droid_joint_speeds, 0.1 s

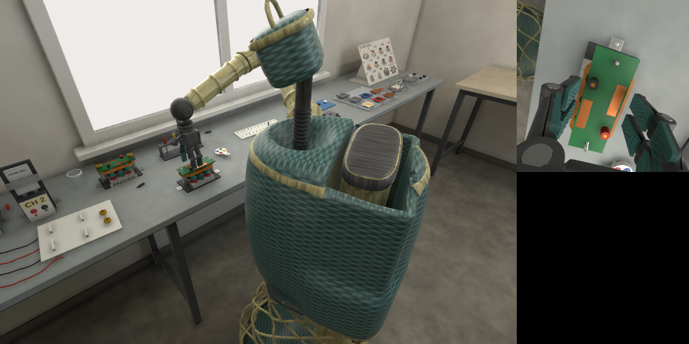R joints 131 47 53 127 109 71 1, 574 -175 963, 0 -1 -100, 92 -40 0, 66. Torso joints 565. Base. Camera -150 647 1637, 37 -73 -58, -90 -43 -3

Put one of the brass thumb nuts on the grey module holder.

[-0.09, -0.28, 0.21, -0.22, 0.16, 0.01, -0.46, 0.42, -0.001, 0.000, 0.000, 0.00]
